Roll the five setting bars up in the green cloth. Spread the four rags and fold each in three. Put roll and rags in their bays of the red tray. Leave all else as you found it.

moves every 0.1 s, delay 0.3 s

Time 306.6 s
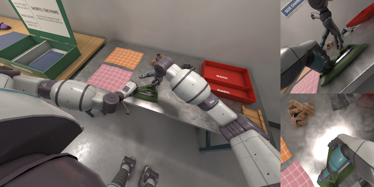C557 R514651376429567522571569517119t521486652i530630654m506630655e607611272 L489653353514587547451548427000t521444650i532436653m506435653e359578312 E524557

R508501502500504500500m500504499
R506501502m500505499
R503501501500501500500
Rm500505499
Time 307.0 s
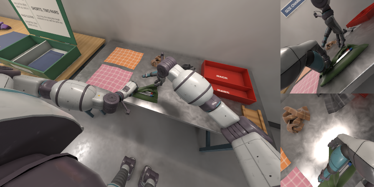C557 R520651377432567529572569510119t521486652i530630654m505629655e608612270 L489653353514587547451548427000t521444650i532436653m506435653e359578312 E524557

hold
hold
Rm500505499
hold
Rm500505499
hold
hold
Rm500505499
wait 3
Rm500505499
hold
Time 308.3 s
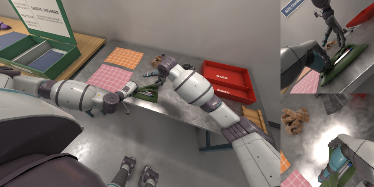C557 R521651378432567530572569509119t521486652i530630654m506630655e609612269 L489653353514587547451548427000t521444650i532436653m506434653e359578312 E524557

hold
hold
hold
hold
Rm500505499
hold
hold
hold
hold
hold
hold
Rm499505499
hold
hold
hold
hold
hold
hold
hold
Lm501508496
Rm500505500
hold
hold
Rm500504499
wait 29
Rm501504499
hold
hold
Rm500504500
hold
hold
Rm499504500
hold
hold
hold
hold
Rm499504499
hold
hold
hold
hold
hold
hold
hold
hold
hold
Rm500503499
hold
R500501500
R501496501e503496502 L501498501
R502491501e504494503 L501496501
R503487501m500501500e504493502 L502493502
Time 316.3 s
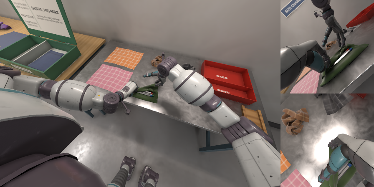C557 R522651378432567530572568509119t521486652i530630654m506630654e609612269 L489653353514587547451548427000t521443650i532436653m506434653e359578312 E524557

R503488500t500507502i500499501m500497501e504495501 L503492502
R503491500500499500500t500510502i500496501m500493501 L503492502
R503497499500498499500t500513502i500493501m500490501 L502495502
R502499500501496498500t500512500i500491500m500489500
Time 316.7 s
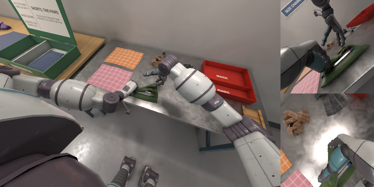C557 R522648378432567530572569509119t521486652i530630654m506633654e610610270 L489651353514587547451548427000t521443650i532436653m506434653e359577312 E524557

R502501499502493497500t500510500i500489500m500489500
R501501499502490496500t500509500i500490500m500489500 L500500500
R501500500503489495500t500509500i500490500m500489500
R501500500504487494500t500510500i500489500m500488500
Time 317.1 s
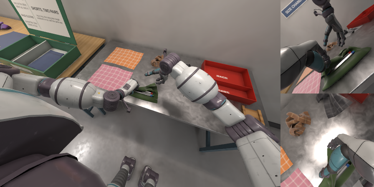C557 R523646378432568529573568512103t521499654i530622655m506623655e611608270 L490649354514587547451548427000t521443650i532436653m506434653e359577313 E524557

R501502500504485493500t500503500i500489500m500489500
R501501500504483492500t500502500i500495500m500495500
R501500500505483492500t500501500i500496500m500495500e509487503
R501501499505483492500
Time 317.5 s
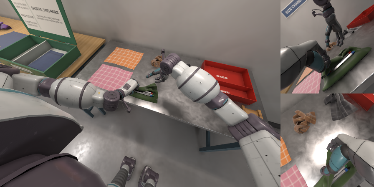C557 R524646377433571522574563524081t521509654i530610655m506611655e613606271 L490649354514587547451548427000t521443650i532436653m506434653e359577313 E524557

R501501499505483492500t500503500
R500500500505483492500t500503500i500497500
R499501500505482493500t500499500i500499500
R500501500505482493500t500500499
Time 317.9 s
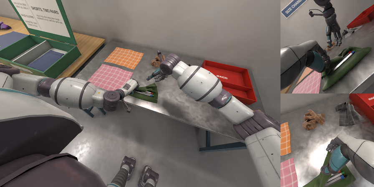C557 R525647376438578510572550549068t521513654i529602655m506602655e616601272 L490649354514587547451548427000t521443650i532436653m506434653e359577313 E524557

R500501499505483492500e506487503
R500501499504483492500t500501500
R499500499504483492500
R499502499505483492500
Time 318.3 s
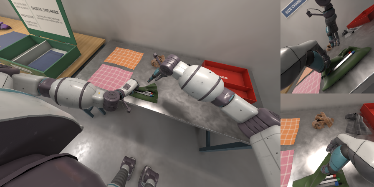C557 R525647376445583502563540567065t521515654i529600655m506601655e619597273 L490649354514587547451548427000t521443650i532436653m506434653e359577313 E524557

R499501499505483492500
R499500500505483492500
R499501499505482492500e505488504
R499501498505482493500
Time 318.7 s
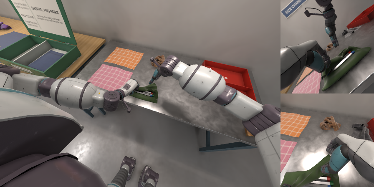C557 R525648375458590495546526585065t522515653i529600655m506601655e621593274 L490649354514587547451548427000t521443650i532436653m506434653e359577313 E524557

R499500499505483493500
R498501499504483492500
R499502498504483492500
R499501498505483492500e504488503
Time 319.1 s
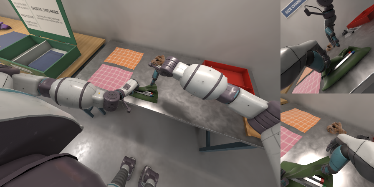C557 R525649375469595493528516595065t522515653i529600655m506601655e622588276 L490649354514587547451548427000t521443650i532436653m506434653e359577313 E524557

R499502498505483492500
R499500499504483493500
R499502498504484494500
R500501499504487494500
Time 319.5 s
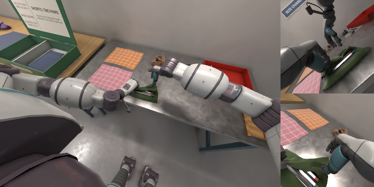C557 R525650374484598493501507600065t522515653i529600655m506601655e624584277 L490649354514587547451548427000t521443650i532436653m506434653e359577313 E524557

R500501498503489495500
R499501499502491496500
R500501499501493497500e501492502
R500501500501496498500
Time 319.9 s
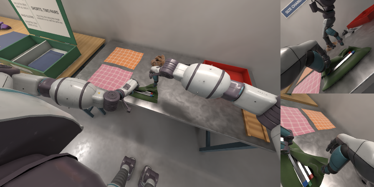C557 R526650374495600498479501598065t522515653i529600655m506601655e625580278 L490649354514587547451548427000t521443650i532436653m506434653e359577313 E524557

R500499500
hold
hold
R500503500500499500500t500501500i500499500m500499500
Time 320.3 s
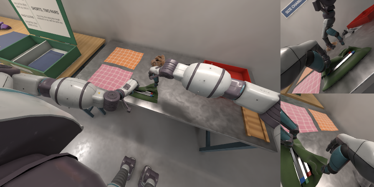C557 R526650374500600500469500595065t522515653i529600655m506601655e625578279 L490649354514587547451548427000t521443650i532436653m506434653e359577313 E524557

R500507500501498501500t500504500i500496500m500495500
R500511499501498501500t500508500i500492500m500492500
R500513499501498501500t500510500i500494500m500495500
R500515498501498500500t500504500i500495500m500495500
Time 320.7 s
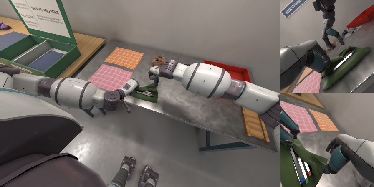C557 R526651374500600500469500595065t522515653i529600655m506601655e625578279 L490649354514587547451548427000t521443650i532436653m506434653e359577313 E524557

R499515498502498500500t500504500i500496500m500495500
R499513499502498501500t500499500i500499500m500499500
R500512500t500508498i500495499m500498499e500504499
R500511500t500501500i500499500m500499500
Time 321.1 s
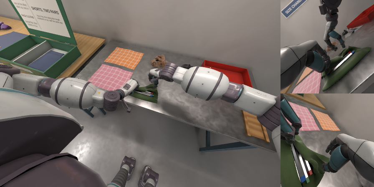C557 R526656373499600501466498594049t522524654i529593655m506594655e625581277 L490649354514587547451548427000t521443650i532436653m506434653e359577313 E524557

R500509500t500503500i500498500
R500507500t500508499i500494499m500496499
R500507500t499500500i501500500m500499500
R500506500t500498500
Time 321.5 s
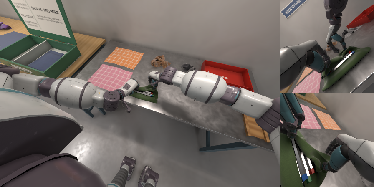C557 R525661373499600503464497593041t522528653i529589654m506590654e625583276 L490649354514587547451548427000t521443650i532436653m506434653e359577313 E524557

R500504500i500504501
Rt500495501
Rt500495501
Rt500494501
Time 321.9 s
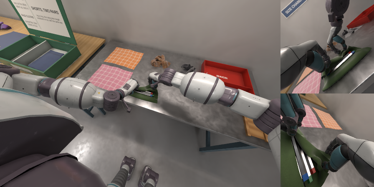C557 R525663373498600503464496593037t521531653i530588654m506588654e624585276 L490649354514587547451548427000t521443650i532436653m506434653e359577313 E524557

Rt500493501
Rt500497501i500498500m500499500
Rt501501501i500497500
Rt501507499i500494499m500497499
Rt501511498i500492498m500496499
Rt501511498m500495499
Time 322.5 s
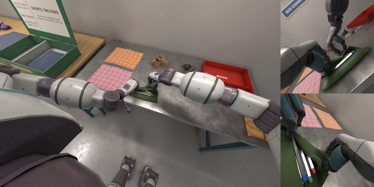C557 R525663373499600503464497593039t521529653i530589655m506588654e624585276 L490649354514587547451548427000t521443650i532436653m506434653e359577313 E524557

Ri500495499
Ri500498500
R500503500t500499501i500500501
Rt500499501
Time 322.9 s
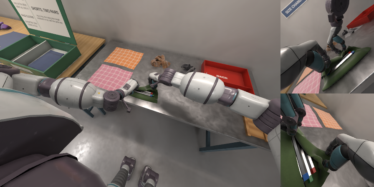C557 R525664373499600503464497593023t522539651i529581653m506584653e624585276 L490649354514587547451548427000t521443650i532436653m506434653e359577313 E524557

Rt500498501m500499501
Rt500501500i500498500m500497500
hold
Rt501507499i500494499m500496499
Rt501509498i500494498m500496499
Rt502515496i500490497m500494499
Rt501512496i500492498m500495499
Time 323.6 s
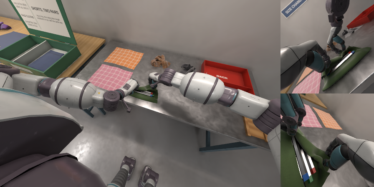C557 R525664373499600503464497593018t522541651i529579654m506580653e624585276 L490649354514587547451548427000t521443650i532436653m506434653e359577313 E524557

Rt500506498i500495499
Rt500501500i500498500
Rm500499501
Rt500500501m500500501
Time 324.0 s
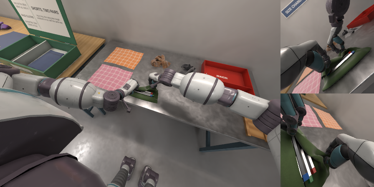C557 R525664373499600503464496593001t523551649i529571652m506575652e624585276 L490649354514587547451548427000t521443650i532436653m506434653e359577313 E524557

Rt500505499i500496499m500498500
hold
Rt501512496i500491498m500495499
hold
Rt502519492i500486495m500493498
Ri500486494
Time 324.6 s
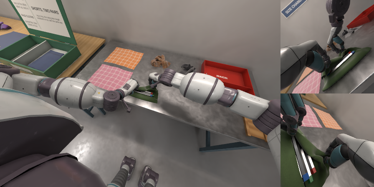C557 R525664373498600503464496593000t523551650i529571652m506573653e624585276 L490649354514587547451548427000t521443650i532436653m506434653e359577313 E524557

Rt502522491i499484494m500493497
hold
Rt502522490i499483493m500496498
Rt502523490i500482493m501495499
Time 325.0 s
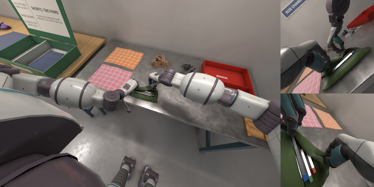C557 R525664373498600504464496593000t523551650i530570653m506570653e624585276 L490649354514587547451548427000t521443650i532436653m506434653e359577313 E524557

Ri500481493
hold
Rt502524490m500495498
Rt502525489i499481492
Ri499480492m500494497
R501501499
R501498498
R501494497500501500500
R501489496
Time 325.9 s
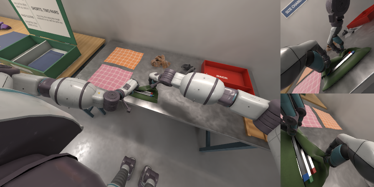C557 R525664373498600504464496593000t523552651i529571654m506566652e624585276 L490649354514587547451548427000t521443650i532436653m506434653e359577313 E524557

R501486495501502500500
R500485495
R500486494500502500500
R500486494500503500500e505493498
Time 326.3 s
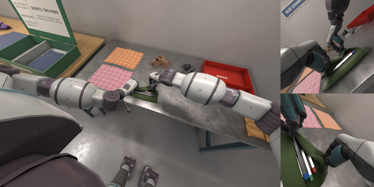C557 R525662372498600504465496594000t522552651i528570654m506566652e625585275 L490649354514587547451548427000t521443650i532436653m506434653e359577313 E524557

R501487492501503500500
R500487491502503500500 L499500500
R500487489502504501500 L498500500
R500485488503505501500 L497499501
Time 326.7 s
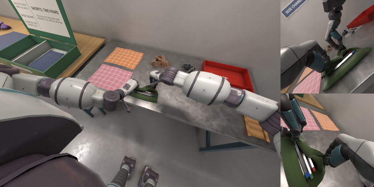C557 R526655369498600505468495595000t522552651i528570654m506566652e627583274 L490649354514587547451548427000t521443650i532436653m506434653e359577313 E524557

R501485487503506500500 L496498502
R501486486504506500500 L495498502
R500487485505507501500e506505490 L494498502
R500489484505507501500 L494498501
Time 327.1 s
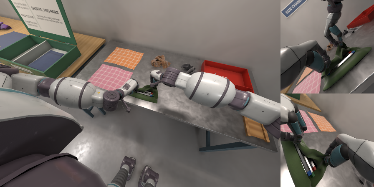C557 R526650366498600508473492596000t522552651i528570654m506566652e630584270 L490649354514587547451548427000t521443650i532436653m506434653e359576312 E524557

R499492484505506501500 L495498501
R499494485505506501500 L496499501
R499498485506506500500 L496500501
R498501485507506500500 L497501500
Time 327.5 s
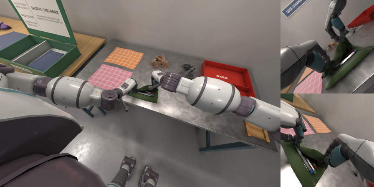C557 R526644359497599515483485597000t522552651i528570654m506566652e632586266 L487648355514587547451548427000t521443650i532436653m506434653e357574311 E524557

R497505483508506500500 L497501498
R497507482509506500500e497521484 L496502497
R496508482511506500500e496522483 L495502496
R496510482511506500500 L495503495
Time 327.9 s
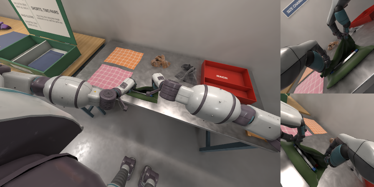C557 R526642353498597524492476597000t522552651i528570654m506566652e633592261 L486647355514587547451548427000t521443650i532436653m506434653e356572310 E524557

R496512482511505500500 L496504495
R496510484510505500500 L497503495
R496509487508504499500 L497503496
R497508490506503499500 L497502497
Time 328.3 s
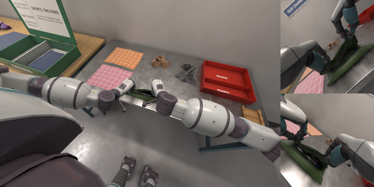C557 R524645346500593537500463593000t522552651i528570654m506566652e631601254 L484649354514587547451548427000t521443650i532436653m506434653e355571309 E524557

R498505494504502500500 L498501499
R500503497502501500500
L500500500
R500501500
